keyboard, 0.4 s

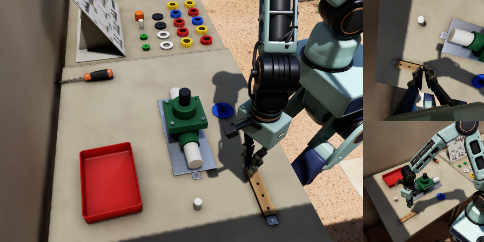R 173 628 433, 1 100 0, -66 1 75, 9. Base. Camera 717, 0 74 67, 100 -1 0

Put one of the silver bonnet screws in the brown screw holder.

> d38 f27 s67 x9
